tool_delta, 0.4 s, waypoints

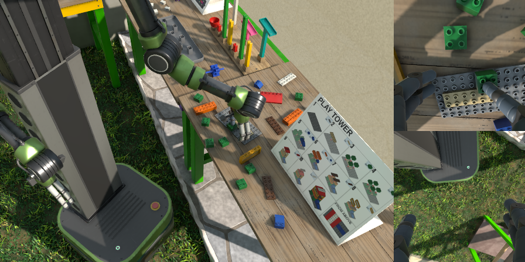R -486 1096 605, 0 100 0, 80 0 -60, 126, tips 0 -75 146, 12 74 147, -12 74 147. L 162 1142 903, 0 100 1, -38 0 92, 69, tips 0 44 145, 12 -42 147, -12 -43 146. Base. Camera 1942, 0 79 62, 100 0 0

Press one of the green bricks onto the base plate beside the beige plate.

R499500500i500500500m500500500 L505502521501500500501t500500501i500500500m500500500 B500500500
